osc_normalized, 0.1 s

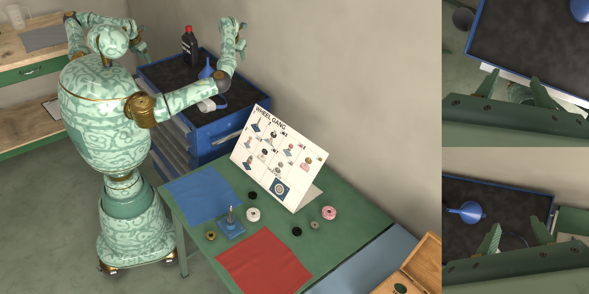R 650 -157 1196, 41 12 -90, 26 -96 -1, 58. L 407 281 1100, 33 -1 -94, 0 -100 1, 60. Base. Camera -481 -1229 2050, 51 53 -68, 72 -69 0

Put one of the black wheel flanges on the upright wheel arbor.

[0.003, 0.000, -0.001, 0.000, 0.000, 0.000, -0.05, 0.002, 0.000, -0.001, 0.000, 0.000, 0.000, -0.09, -0.027, 0.001, -0.016]
